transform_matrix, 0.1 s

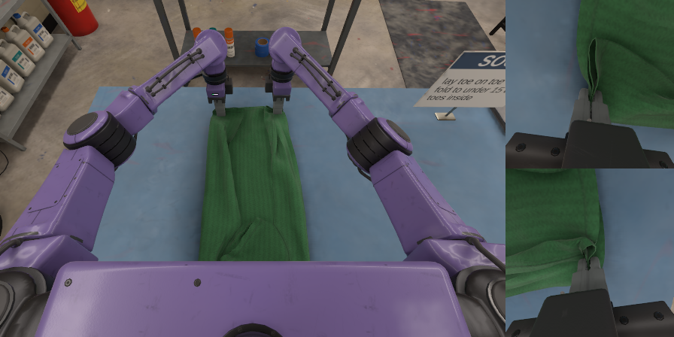R 623 -82 860, -9 0 -100, 100 2 -9, 4. L 615 105 859, -9 0 -100, -100 -2 9, 6. Base. Head 0 63. Camera 113 0 1425, 45 0 -89, 0 -100 0
right matrix: -0.020 0.996 -0.091 0.623 1.000 0.020 0.002 -0.082 0.004 -0.091 -0.996 0.860; gripper: 0.004
left matrix: 0.023 -0.996 -0.088 0.615 -1.000 -0.023 -0.004 0.105 0.002 0.088 -0.996 0.859; gripper: 0.006
base: 0.000 0.000 0.000
head: 0.000 1.100

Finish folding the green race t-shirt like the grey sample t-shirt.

right matrix: -0.020 1.000 0.005 0.640 1.000 0.020 0.002 -0.084 0.002 0.005 -1.000 0.866; gripper: 0.000
left matrix: 0.023 -1.000 0.008 0.632 -1.000 -0.023 -0.004 0.106 0.004 -0.008 -1.000 0.866; gripper: 0.000
